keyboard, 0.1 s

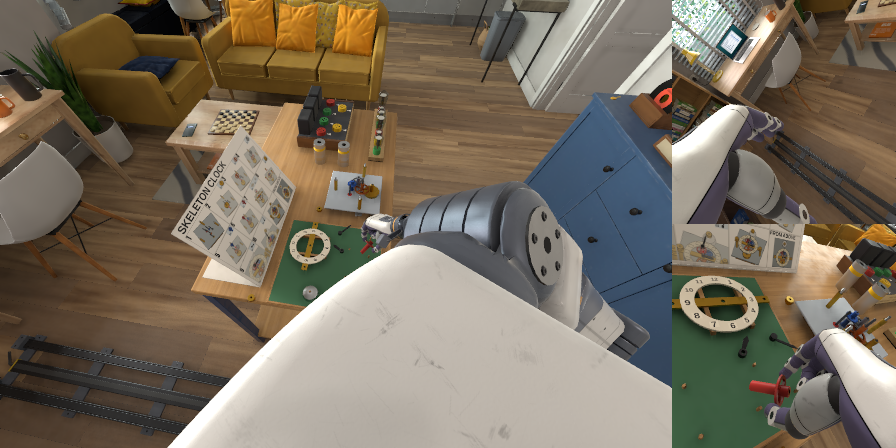R 103 684 407, -16 98 -10, -55 0 83, 18, tips 15 24 124, 15 70 126, 7 44 69, -10 41 62, -21 40 56. L -477 245 113, 0 100 0, 78 0 -62, 96, tips 15 12 123, 21 -106 124, 4 -106 125, -13 -107 122, -28 -104 102. Base. Head -52 55. Camera 768, 0 82 57, 100 0 0

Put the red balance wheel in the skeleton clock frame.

R> x15
